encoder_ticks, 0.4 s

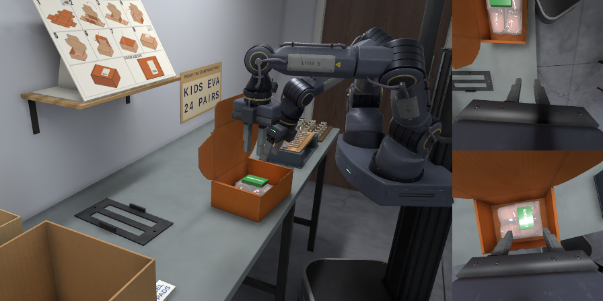R joints -74 70 -48 74 13 59 73, 468 131 161, 28 -20 -94, -60 -80 0, 64. L joints 34 38 47 66 -47 89 -118, 544 353 264, 0 0 -100, -80 60 0, 26. Torso joints 491. Base. Camera 646 1256 613, -3 -93 -37, -100 2 3
1209,2846,1501,2893,2193,2721,2880,64,2432,2483,2584,2798,1515,3063,711,26,491,0,0,2048

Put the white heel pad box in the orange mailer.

1209,2847,1502,2891,2192,2722,2880,64,2432,2484,2584,2797,1515,3064,710,26,491,19,100,1967
